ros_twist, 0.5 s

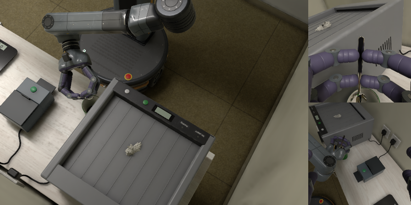R 589 -48 529, 38 69 -61, 88 -47 3, 151, tips 22 -87 176, 22 87 176, -22 87 176, -22 -87 176. L 651 295 202, 64 72 -27, 67 -70 -27, 3, tips 22 12 156, 22 -10 156, -22 -10 156, -22 10 155. Camera 934 681 1273, -35 -15 -92, -53 85 6

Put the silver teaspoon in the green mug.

right_twist: {linear: {x: 0.000, y: 0.000, z: 0.000}, angular: {x: 0.00, y: 0.00, z: 0.00}}
right_gripper: {position: 0.151}
right_thumb: {thumb_x: 0.000, thumb_y: 0.000, thumb_z: 0.000}
right_index: {index_x: 0.000, index_y: 0.000, index_z: 0.000}
right_middle: {middle_x: 0.000, middle_y: 0.000, middle_z: 0.000}
right_ring: {ring_x: 0.000, ring_y: 0.000, ring_z: 0.000}
left_twist: {linear: {x: -0.002, y: -0.001, z: -0.024}, angular: {x: 0.01, y: -0.01, z: 0.01}}
left_gripper: {position: 0.000}
left_thumb: {thumb_x: 0.000, thumb_y: 0.000, thumb_z: 0.000}
left_index: {index_x: 0.000, index_y: 0.000, index_z: 0.000}
left_middle: {middle_x: 0.000, middle_y: 0.000, middle_z: 0.000}
left_ring: {ring_x: 0.000, ring_y: 0.000, ring_z: 0.000}
